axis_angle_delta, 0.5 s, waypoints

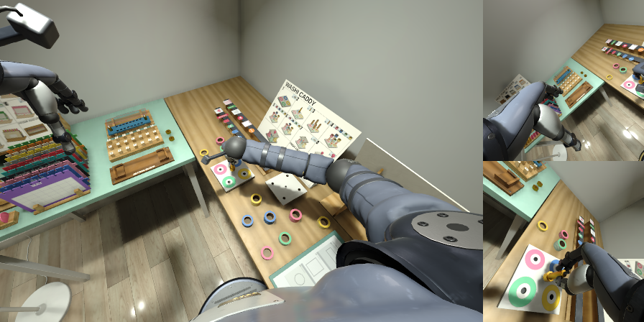R 596 -154 102, 1 -13 -99, 100 0 1, 7, tips 15 34 124, 24 56 125, 6 57 125, -10 43 56, -22 41 51. L 474 173 495, 0 0 -100, -100 0 0, 96, tips 15 12 123, 21 -106 124, 4 -106 125, -13 -107 122, -28 -104 102. Base. Head -20 52. Camera 121 -26 728, 58 -21 -79, -34 -94 0

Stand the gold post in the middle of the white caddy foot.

right position: 0.1 0.2 -0.9; gripper: 0.0; thumb: 0.2 1.7 -0.6; index: -0.2 -0.8 -0.3; middle: 0.0 -0.8 -0.4; ring: 0.0 0.0 0.0; little: 0.0 0.0 0.0
left position: -0.1 0.1 0.0
base: 0.0 0.0 0.0
head: 0.1 0.0
